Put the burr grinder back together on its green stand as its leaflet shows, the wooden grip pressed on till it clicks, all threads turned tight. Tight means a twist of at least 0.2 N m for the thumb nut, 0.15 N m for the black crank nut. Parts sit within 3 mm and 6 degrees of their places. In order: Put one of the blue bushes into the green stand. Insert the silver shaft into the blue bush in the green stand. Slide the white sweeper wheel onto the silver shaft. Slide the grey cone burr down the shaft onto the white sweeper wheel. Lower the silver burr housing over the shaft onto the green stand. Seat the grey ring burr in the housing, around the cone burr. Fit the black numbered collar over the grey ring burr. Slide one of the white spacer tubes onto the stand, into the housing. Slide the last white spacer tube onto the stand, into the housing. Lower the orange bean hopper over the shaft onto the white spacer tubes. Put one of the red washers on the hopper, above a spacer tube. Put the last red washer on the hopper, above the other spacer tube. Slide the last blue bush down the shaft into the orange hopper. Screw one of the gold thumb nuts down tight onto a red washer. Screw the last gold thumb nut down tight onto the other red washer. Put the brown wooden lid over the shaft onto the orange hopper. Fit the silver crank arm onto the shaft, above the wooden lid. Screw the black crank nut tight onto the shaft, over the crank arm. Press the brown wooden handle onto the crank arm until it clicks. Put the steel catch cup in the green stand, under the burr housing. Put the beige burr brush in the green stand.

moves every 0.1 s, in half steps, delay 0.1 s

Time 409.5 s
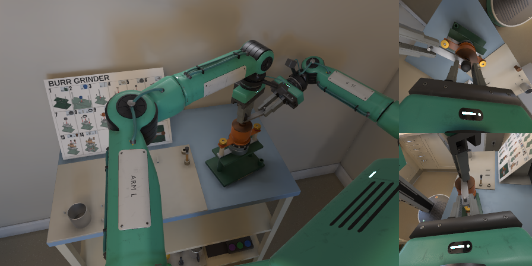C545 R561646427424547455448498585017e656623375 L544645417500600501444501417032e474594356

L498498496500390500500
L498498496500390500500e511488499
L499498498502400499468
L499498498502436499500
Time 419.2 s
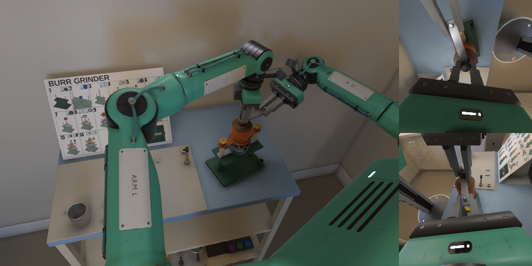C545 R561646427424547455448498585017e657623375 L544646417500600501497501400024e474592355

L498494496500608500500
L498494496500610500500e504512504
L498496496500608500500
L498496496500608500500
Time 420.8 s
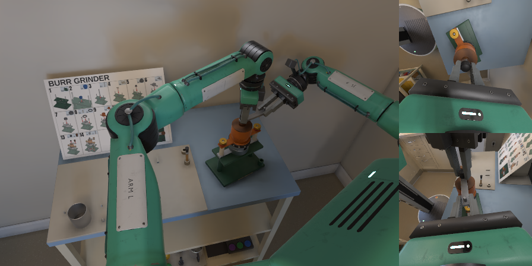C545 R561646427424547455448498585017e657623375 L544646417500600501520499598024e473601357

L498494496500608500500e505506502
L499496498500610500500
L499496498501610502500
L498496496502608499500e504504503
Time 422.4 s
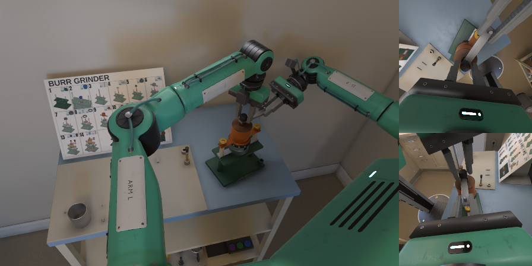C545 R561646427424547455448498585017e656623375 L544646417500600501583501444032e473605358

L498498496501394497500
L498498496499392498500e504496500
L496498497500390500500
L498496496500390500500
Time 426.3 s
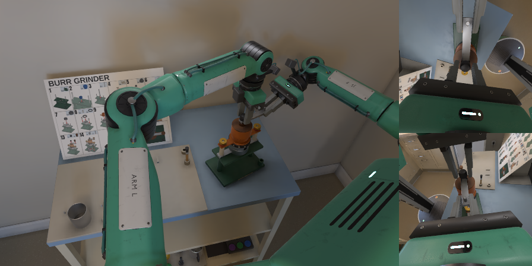C545 R561646427424547455448498585017e656623375 L544646417500600501540501408032e474592355

hold
L498498496
hold
hold
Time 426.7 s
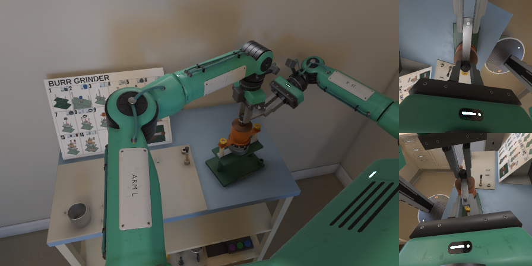C545 R561646427424547455448498585017e657623375 L544646417500600501540501409024e474592355

hold
hold
L498498496500546500500e506506504
L498498496500592500500
L499498498500606500500
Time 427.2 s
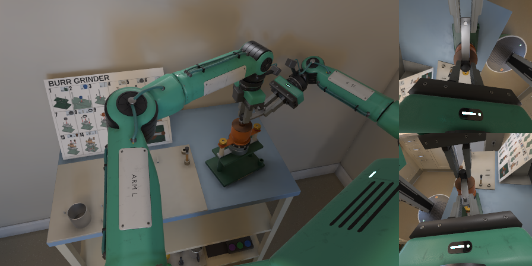C545 R561646427424547455448498585017e656623375 L544646417500600501527501404024e474592355

L499498498498608501500e507516505
L498498496500608500500
L498498496500610500500
L498498496500610500500e504514504
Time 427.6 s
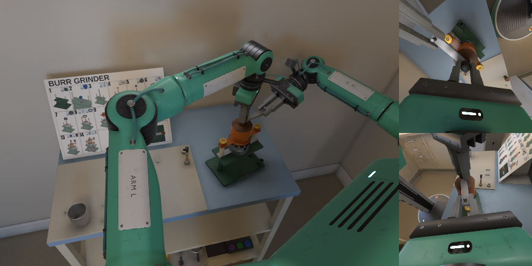C545 R561646427424547455448498585017e656623375 L544646417500600501449501414024e473595356

L499498498500608500500
L498498496501608502500
L498498496501610502500e507512505
L497498499500610500500
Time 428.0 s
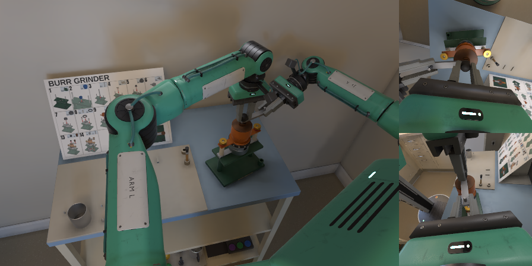C545 R561646427424547455448498585017e656623375 L544646417500600501402501480024e473598357

L499498498500608500500e506510504
L498498496501608502500
L498498496501610502500
L499498498501608502500e505508502
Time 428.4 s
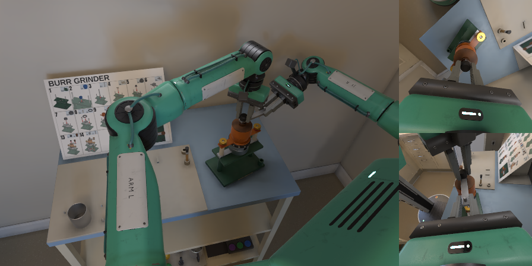C545 R561646427424547455448498585017e657623375 L544646417501600501419500559024e473600357

L499498498501608502500
L499498498501608502500
L498498496500610500500e506508504
L498498496500610500500
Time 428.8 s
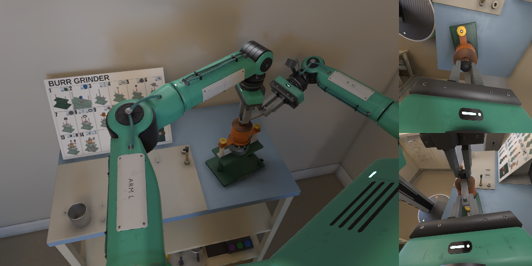C545 R561646427424547455448498585017e656623375 L544646417500600501488499599024e473602357

L498498496500610500500
L499498498500608500500e505508502
L499498498500610500500
L500498496502608499500
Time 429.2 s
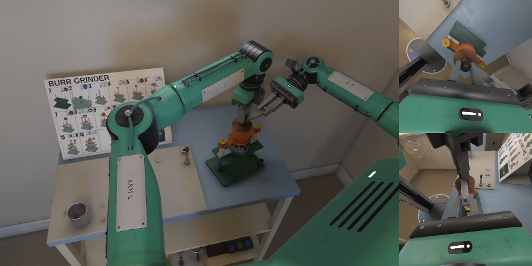C545 R561646427424547455448498585017e656623375 L544646417500600500565499576024e473603358

L498498496502610499500e504504503
L499498498500608500500
L499498498500608500500
L500498496500610500500e503508501
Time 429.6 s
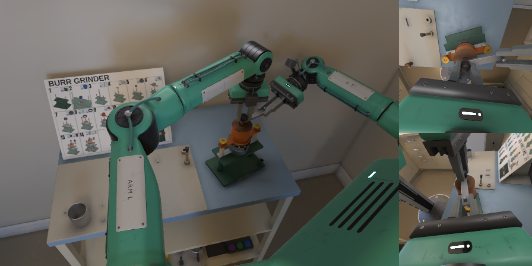C545 R561646427424547455448498585017e656623375 L544646417500600501600500503024e473604358

L498498496500602500500
L498498496500562500500
L498498496500522500510
L499498498500504500508
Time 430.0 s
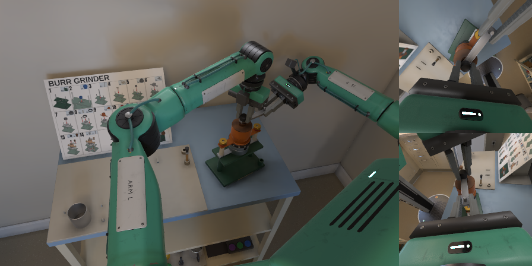C545 R561646427424547455448498585017e656623375 L544646417500600501580501440024e473605358

hold
L498498496
L498498496501492497500
L498498496501454497500
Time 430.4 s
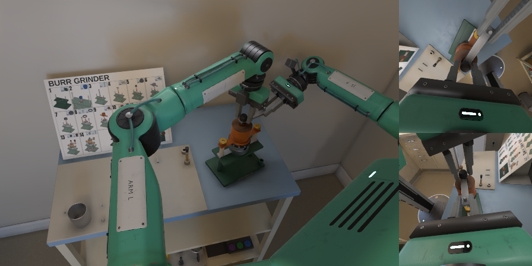C545 R561646427424547455448498585017e656623375 L544646417500600501579501438032e473605358

L498498496500412500500e504492498
L498498496500394500500
L498496496500390500500
L498498496499390498500
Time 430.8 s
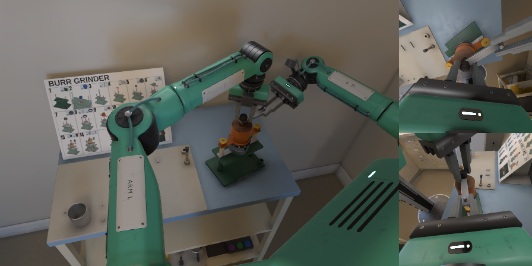C545 R561646427424547455448498585017e656623375 L544646417500600501599500488032e473604358

L497498499502390499500e504496500
L496498497500392500500
L498496496500390500500e504494498
L498498496500390500500
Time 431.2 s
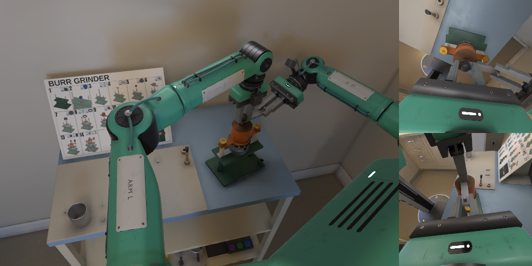C545 R561646427424547455448498585017e656623375 L544646417500600501576499565032e473603358

L499498498502392499500e504496500
L498500496501392497500
L498498496499392498500e504492498
L498498496500390500500
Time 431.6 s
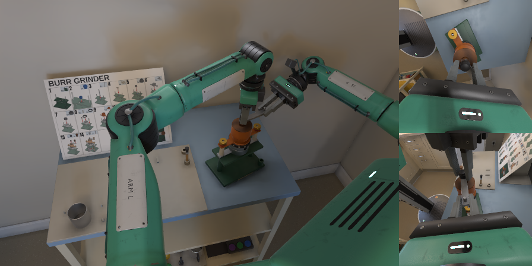C545 R561646427424547455448498585017e656623375 L544646417500600501504499600032e473602357

L499496498500392500500
L498498496499392498500
L496498497502390499500e504494500
L498498496502390499500
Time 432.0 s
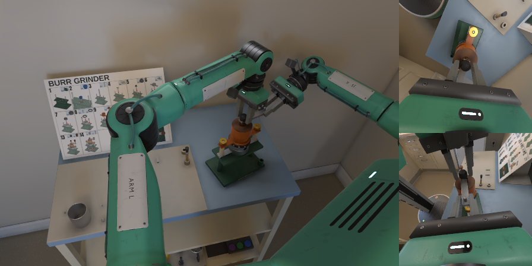C545 R561646427424547455448498585017e656623375 L544646417500600501429500570032e473601357

L498498496499392498500e504492498
L498498496499392498500
L499496498502390499500
L498498496502390499500e507492501
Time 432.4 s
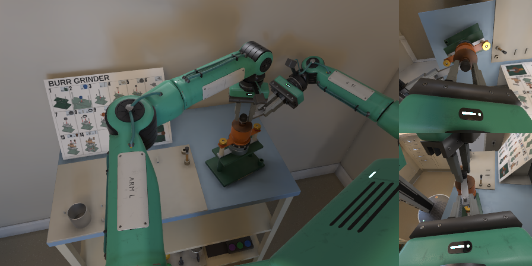C545 R561646427424547455448498585017e656623375 L544646417500600501400500495032e473598357

L498498496499390498500
L496498497499390498500
L498498496500390500500e508488498
L498498496502392499500
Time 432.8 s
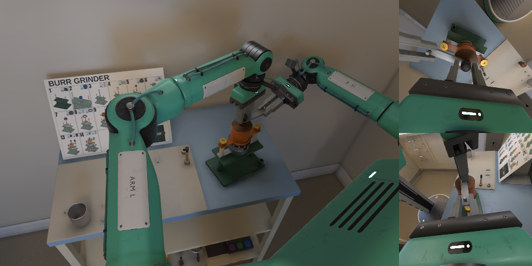C545 R561646427424547455448498585017e656623375 L544646417500600501437501423032e473596356

L499496498502392499500
L496498497500392500500e505492497
L498498496500398500500
L500498496502438499500
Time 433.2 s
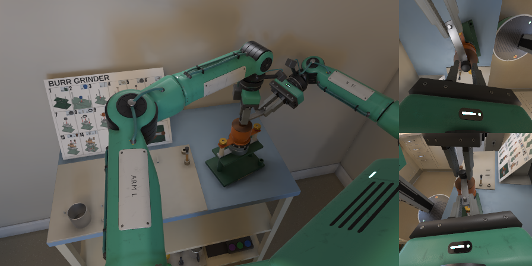C545 R561646427424547455448498585017e656623375 L544646418500600501514501401032e474593355

L499498498502478499500
hold
L498498496
L498498496500502500468
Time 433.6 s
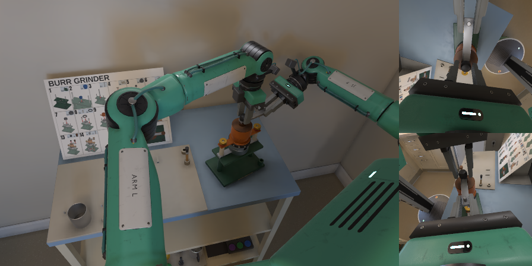C545 R561646427424547455448498585017e656623375 L544646418500600501541501409032e474592355

L498498496
hold
hold
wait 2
L498498496499542498500
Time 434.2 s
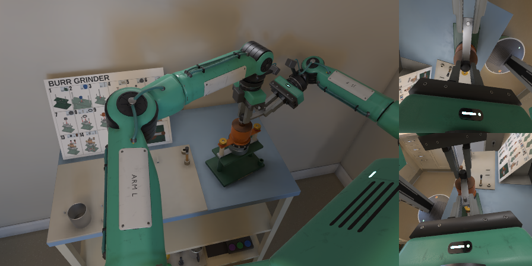C545 R561646427424547455448498585017e656623375 L544646417500600501540501409024e474592355

L498498496500586500500e502512504
L498498496500602500500
L498498496498600501500
L496498497498602501500e507514505
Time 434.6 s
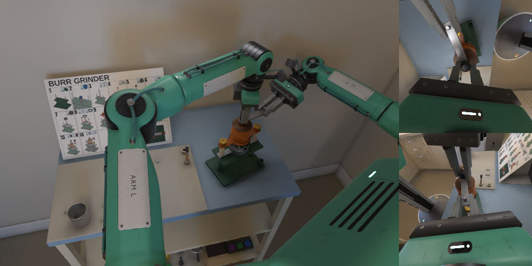C545 R561646427424547455448498585017e656623375 L544646417500600501491501400024e473594356

L498498496500602500500
L498498496500602500500
L498498496500602500500e507512505
L498498496500602500500
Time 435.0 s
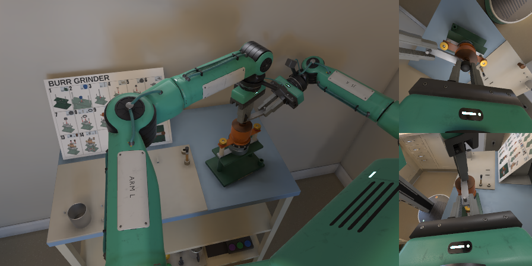C545 R561646427424547455448498585017e657623375 L544646417500600501424501435024e473597356

L498498496501604502500
L499498498501602502500e506512504
L497498499500602500500
L499498498501600502500
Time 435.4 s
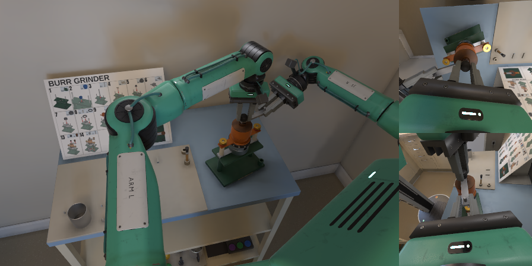C545 R561646427424547455448498585017e656623375 L544646417500600501400500507024e473599357

L498498496501602502500e506510504
L498498496501604502500
L498498496500602500500e506506504
L498498496500602500500
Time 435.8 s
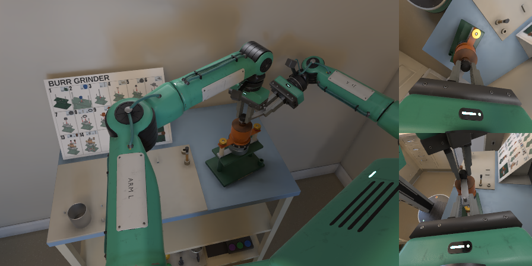C545 R561646427424547455448498585017e657623375 L544646417500600501433499574024e473601357

L499498498500598500500
L499498498501576502500
L498498496501548502500e508502503
L498498496500536500500
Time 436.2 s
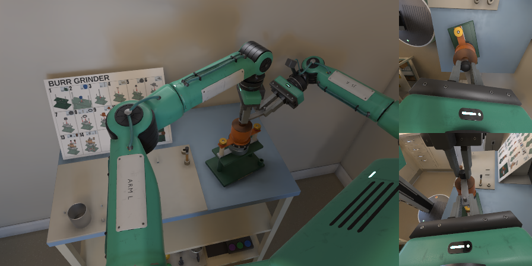C545 R561646427424547455448498586017e657623375 L544646418500600501495499600024e473602357

L498498496500534500500
L498498496500536500500
L498498496500536500500
L498498496500534500500
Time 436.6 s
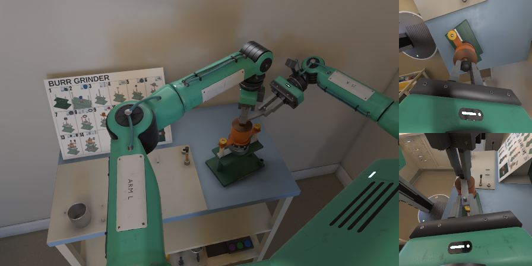C545 R561646427424547455448498586017e657623375 L544646417500600501521499598024e473603357

L498498496500534500500e504498500
L498498496500536500500
L498498496500536500500
R498498496500500500500 L498498496500490500500
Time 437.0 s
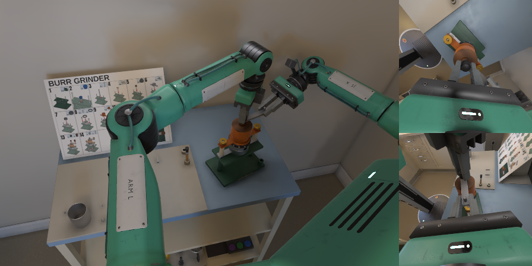C545 R561646427424548455448498586017e657623375 L544646417500600501545499589024e473602357

hold
hold
hold
hold
L497498499500526500500
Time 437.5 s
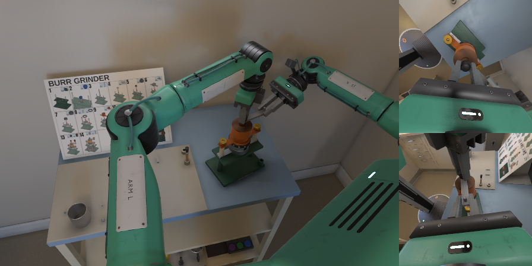C545 R561646427424547455448498585017e657623375 L544646417500600501542499591023e473603357

L499498498500552500500e504500500
L498498496500562500500
L498498496500562500500
L498498496500564500500
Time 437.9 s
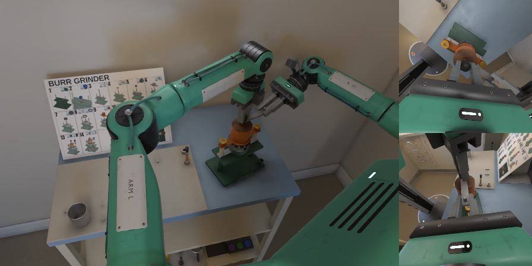C545 R561646427424547456449499586017e657623375 L544646417500600501567499575024e473603357

L498498496500558500500
L498498496500538500500
hold
hold
